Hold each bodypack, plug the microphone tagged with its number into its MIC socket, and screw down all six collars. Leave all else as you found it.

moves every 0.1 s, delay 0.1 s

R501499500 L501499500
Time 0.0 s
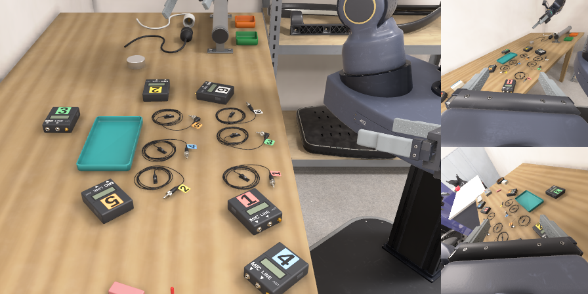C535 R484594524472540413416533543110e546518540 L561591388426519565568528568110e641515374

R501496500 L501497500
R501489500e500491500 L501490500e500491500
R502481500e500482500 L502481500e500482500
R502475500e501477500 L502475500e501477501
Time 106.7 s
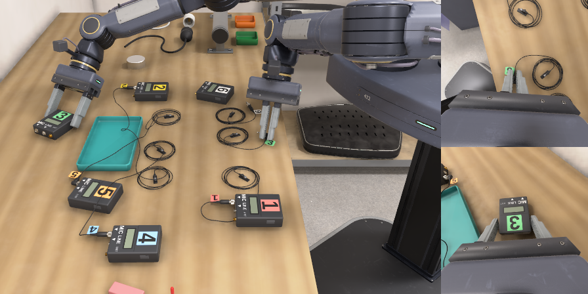C535 R411644478466568436412500547070e506578524 L530645461484588456406500534007e564565418

R502499500500500500460
R502498499500500500460
R502498499500500500490
R502498499500500500490
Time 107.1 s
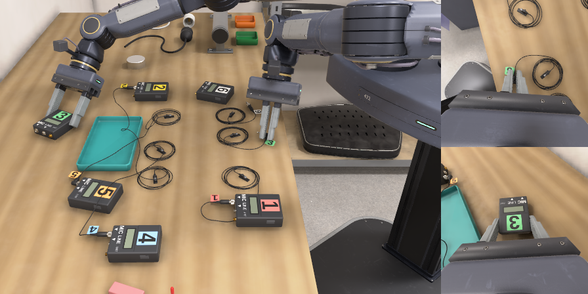C535 R411644478466568436412500547064e506578523 L530645461484588456406500534007e564565418

R502499500500500500490
hold
hold
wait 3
R502487500 L501490500
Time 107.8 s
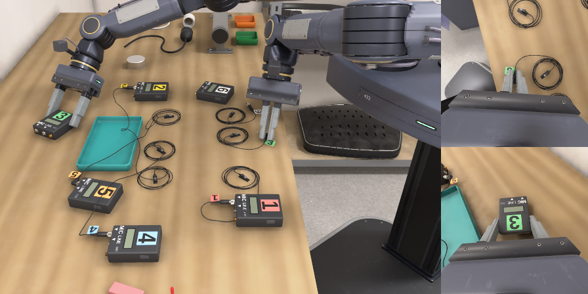C535 R411644478466568436412500547064e506579523 L530645461484588456406500534007e564565418

R504476500 L499479500500501500500
R516470501500499501500 L491474498500507500500
R530473502500498501500 L481474497500514500500e502487491
R541477503500497500500e519464543 L472476496500520501500
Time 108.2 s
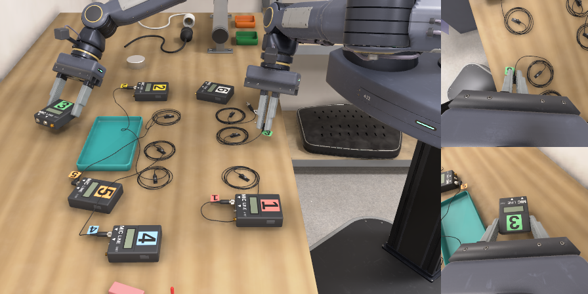C535 R415636478466569436412499547064e507570530 L527637461481588457409500541007e564561417

R552483503499495500500 L461482495500528501500
R558487504499494500500 L455487494500533500500
R562488504499494500500 L452487493501535500500
R563488504500494499500 L451487494501536501500
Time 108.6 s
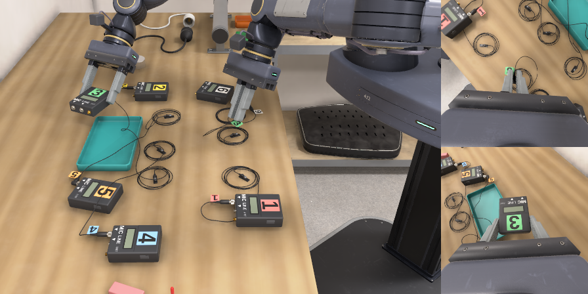C535 R441629480470568433408499540064e520551552 L507629458464589471439501579007e566556409

R563488504500494499500e530476528 L451487494501536501500
R563488504499494500500e531480526 L452487495501536501500
R563488504499494500500e533480524 L453487496501536501500
R562488504500494500500e532481520 L455488496501535501500
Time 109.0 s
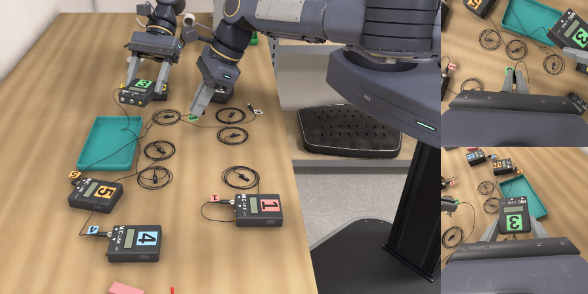C535 R467624482476568431406500533064e533540563 L486624456454589494487500599007e567558404

R561489504500494500500e532483518 L458488497501533501500
R550490500499495500500 L469491503501526501500
R531493492 L486495512500515501500
R513496489 L499498516500506501500
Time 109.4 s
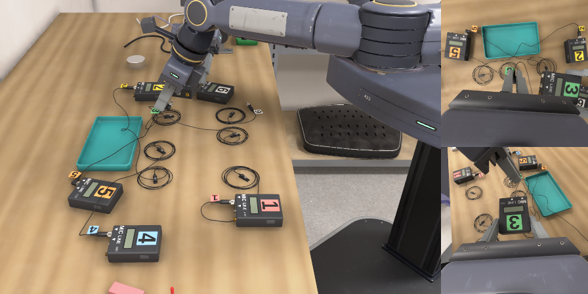C535 R488621482480568430404500527064e544533568 L472620457455589512524500597007e565563409

R504498492500499500500
R502498497 L502500503
hold
hold
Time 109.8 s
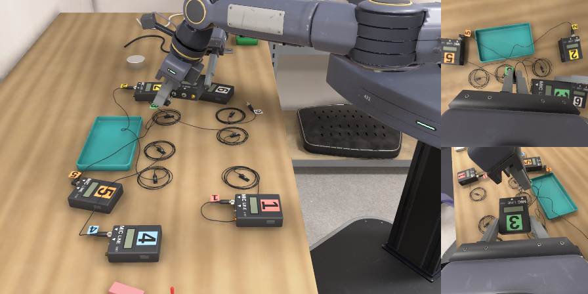C535 R489620480481569430404500526064e543533567 L472620460455588512526500597007e565563410

R501499500 L502499500
hold
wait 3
L502498501
R501499498
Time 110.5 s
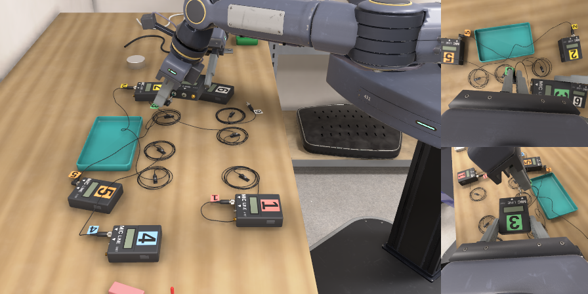C535 R488621480481569430404500526064e543533567 L473620460455588512526500597007e565563410

L502498502501499500500
R501498498
R500498497 L502499502
R500498496 L502499503
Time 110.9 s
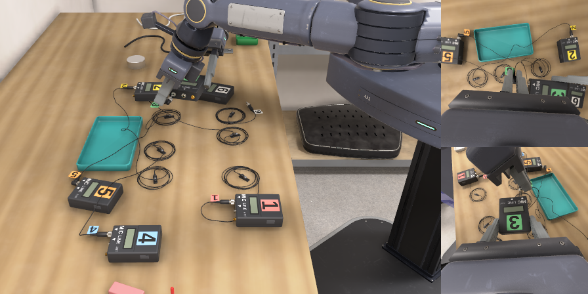C535 R488620479481569430404500526064e542533566 L473620461455588513525499597007e565563410

R500499496 L503499504
R501499497 L503499504
hold
hold
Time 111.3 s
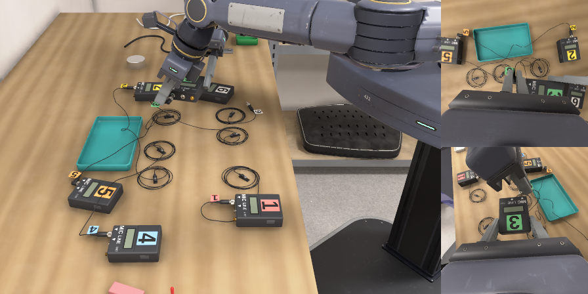C535 R488621478481569430404500526064e541533566 L473620462455588512525499597007e565563411

hold
R500498496 L503498505
R499498493 L504498507
R499498492 L505498509
R499498492 L505499510
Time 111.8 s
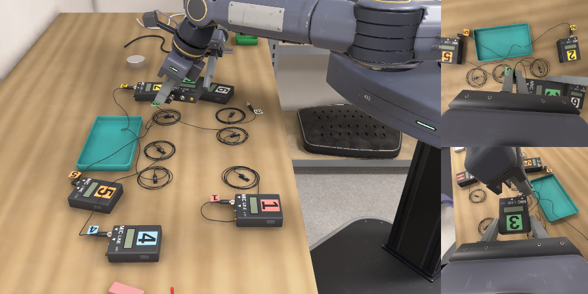C535 R488621477481569430404500527064e540532564 L473620462454588511524500597007e565563411

R499498492 L505499512
R499498492 L505499511
hold
hold
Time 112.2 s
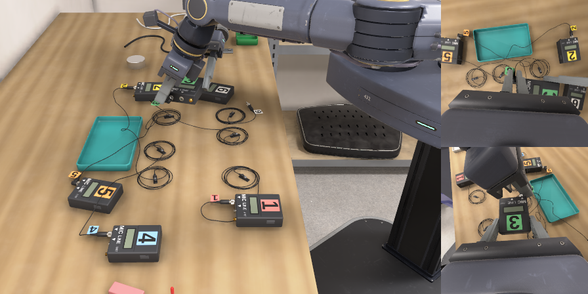C535 R487621476480569431404500527064e540531564 L473620462454588510524501597007e565563412

hold
R500498496 L505499506
R501498499 L504499502
R501498500 L503499499
R501498500 L501499498501501499510
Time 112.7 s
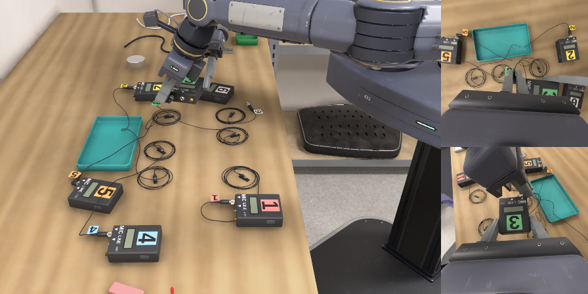C535 R488621477481569430404500526064e540532564 L473620462455588512525499597007e565563411

L501499498500500500506
L501499499500500500500
hold
L503498500
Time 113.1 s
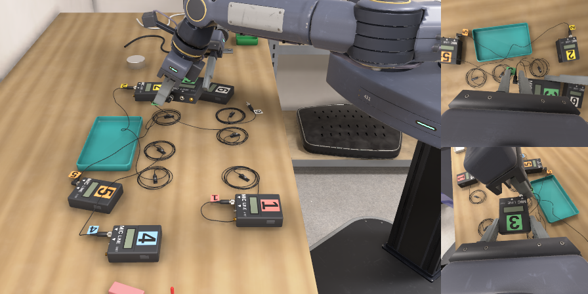C535 R487621477481569430404500526064e540532565 L473620462455588513525499597017e565563411

L506492498499501501500
L509486495498502503504
R501498500499500497500 L509488495492508507500
R501497500498500493500 L508495495485515512500
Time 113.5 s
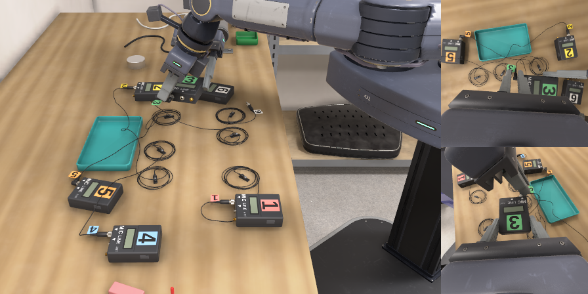C535 R488620477482569429404502526064e540533565 L476616461451587511530505595013e566559406

R501497500496500488500 L507500495479521513500
R502496499495500484500 L507500495477524512500
R501495499494500480500e489511497 L507499496477528509500
R501494500494500478500e488513497 L506498497478530506500
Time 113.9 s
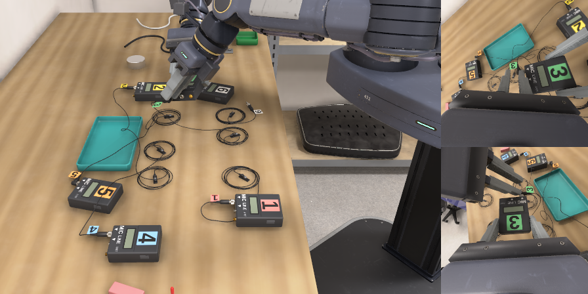C535 R487619477498566425407526525064e537535563 L478616459439579503557541571017e568554402

R500494500493500476500e485516495 L503499499480532503500
R499494500493500475500e483519494 L501500501482534502500
R499495500493501477500 L500503502487535502500
R499495500494501478500 L501504503490536503500e503515484
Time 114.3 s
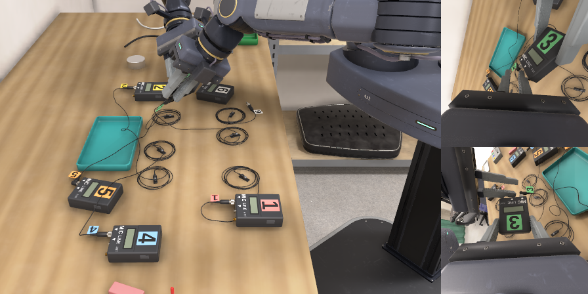C535 R487618477518557420420556522064e532540562 L478616459439578511577556530016e569553399

R498494500494501482500 L503505501493534505500e504522480
R500496501495500486500 L504503502497530506500
R501498500497500492500 L504502502499523505500
R501499499499500497500 L503500501500514504500
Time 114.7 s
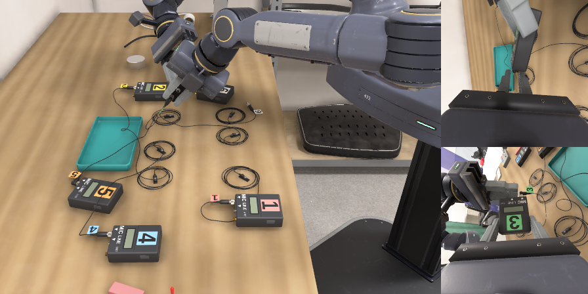C535 R486616477530545416437576517064e526548559 L479619460444576534576563485017e571562390

R501499500500500499500 L503499500500506503500
hold
L501499500
L501499500500500500500
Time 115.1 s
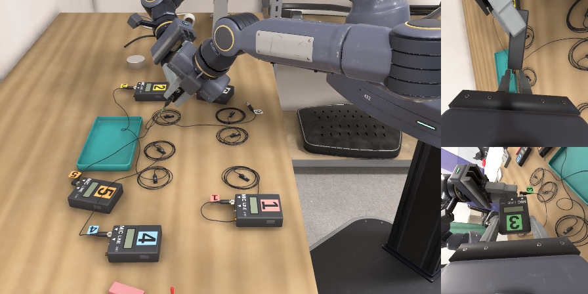C535 R486617477531544416438577517064e526548559 L479619460444574537574565481017e572564388

hold
hold
hold
L498504504501500500500
L494507507
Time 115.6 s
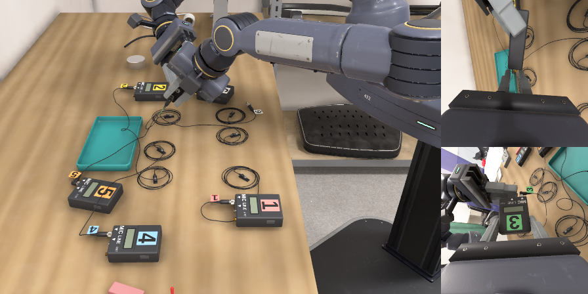C535 R486616477531544416438576517064e526548559 L479619461444574537574565481017e571564389

L493503507
L493499505
L488508508
L484519511
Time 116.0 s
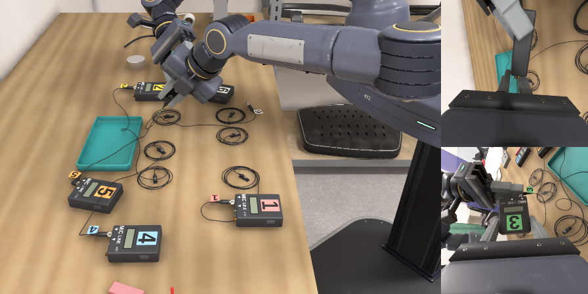C535 R485616477529545416438576519064e526548559 L474622463445575537574564481018e569567395

L494520508
L508512500
L518495491
L520479488
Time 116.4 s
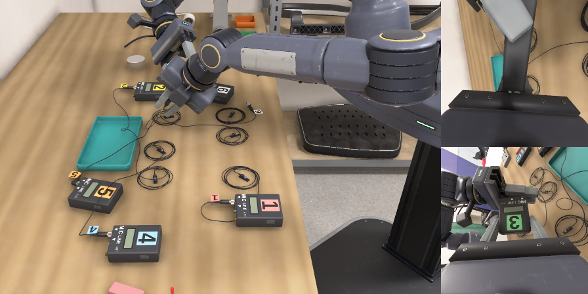C535 R487617477532544416438577517064e526548559 L475626464444574537574565481018e569569394

R499498501 L510478492
L496485500
L485503509
L482519512
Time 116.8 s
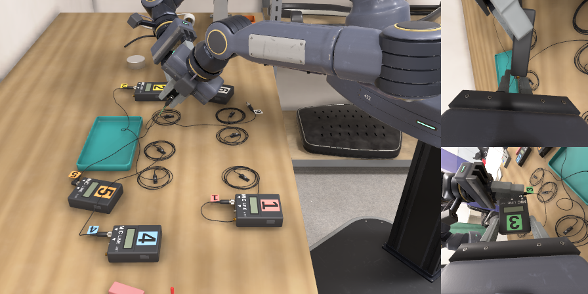C535 R486616477530545416438576518064e526548559 L475621463444574537574565481018e570566392

L493521508
L508512500
L519494491
L520479488
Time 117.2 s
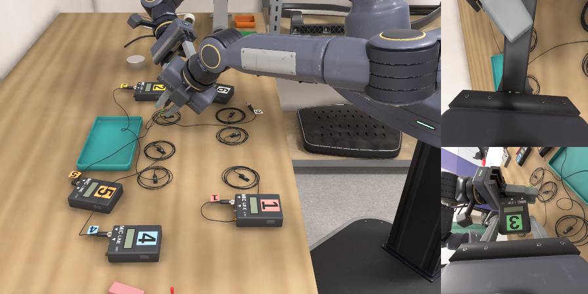C535 R487617477532544416438577517064e526548559 L475627464444574537574565481017e569569395

L510477492
L496485500
L485504508
L482519511
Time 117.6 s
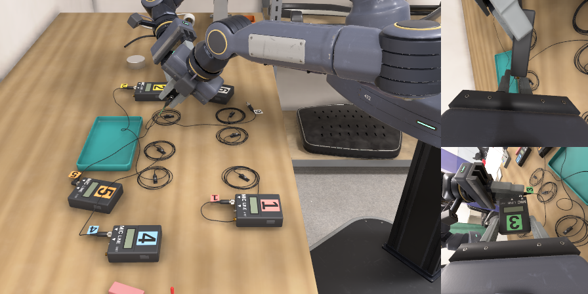C535 R486616477530544416438576518064e526548559 L474622464445574537574565481018e569567395

L493520508
L508511500
L519494491
L520479488
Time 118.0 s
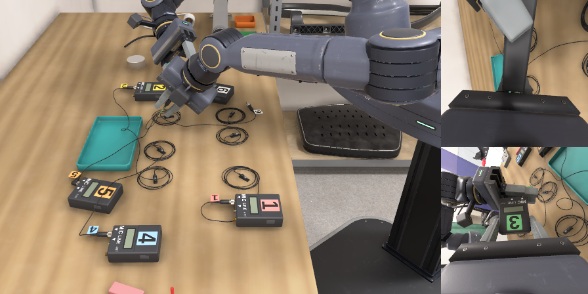C535 R487616477532544416438577516064e526548559 L475626464444574537574565482018e569569394

L510478492
L496485500
L485503508
L482518512
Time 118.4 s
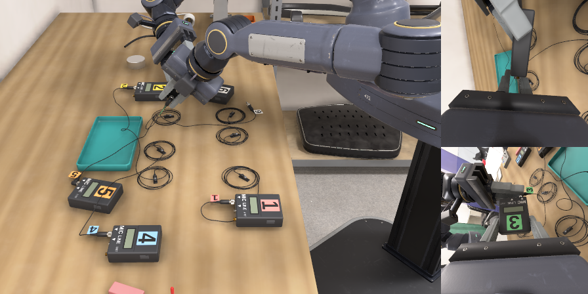C535 R486616477530545416438576518064e526548559 L476621463445575537574564481018e570565392

L493520508
L508513500
L518497491
R502497499499500500500 L519483489
